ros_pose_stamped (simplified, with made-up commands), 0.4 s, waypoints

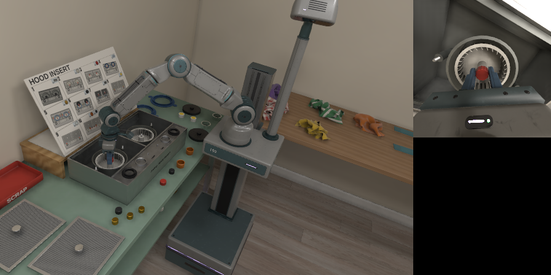R 481 -438 908, 0 1 -100, 86 50 0, 29. Base. Camera 1362 277 1834, -79 -26 -56, -41 90 16
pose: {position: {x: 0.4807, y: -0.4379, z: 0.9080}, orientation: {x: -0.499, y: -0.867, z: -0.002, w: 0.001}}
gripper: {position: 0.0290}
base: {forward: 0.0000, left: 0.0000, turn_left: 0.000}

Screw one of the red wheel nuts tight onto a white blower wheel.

pose: {position: {x: 0.4814, y: -0.4374, z: 0.9081}, orientation: {x: -0.633, y: -0.774, z: -0.003, w: 0.001}}
gripper: {position: 0.0005}
